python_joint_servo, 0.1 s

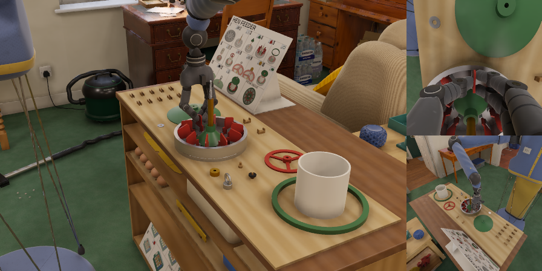R joints 86 40 -110 115 -71 -14 161, 640 -183 74, 4 0 -100, 100 4 4, 0, tips 0 -11 176, 15 10 178, -15 10 178. Torso joints 795. Base. Camera 66 -1439 706, 38 81 -46, 90 -43 -1
arm.servo_j([1.502, 0.696, -1.912, 2.004, -1.232, -0.250, 2.817])
arm.gripper.move(0.000)
arm.move_thumb(0.000, -0.011, 0.176)
arm.move_index(0.015, 0.010, 0.178)
arm.move_middle(-0.015, 0.010, 0.178)
torso.move(0.795)
base.move(0.000, 0.000, 0.000)

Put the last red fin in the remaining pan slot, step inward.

arm.servo_j([1.500, 0.693, -1.913, 2.001, -1.233, -0.251, 2.817])
arm.gripper.move(0.002)
arm.move_thumb(0.000, -0.013, 0.176)
arm.move_index(0.015, 0.012, 0.178)
arm.move_middle(-0.015, 0.011, 0.178)
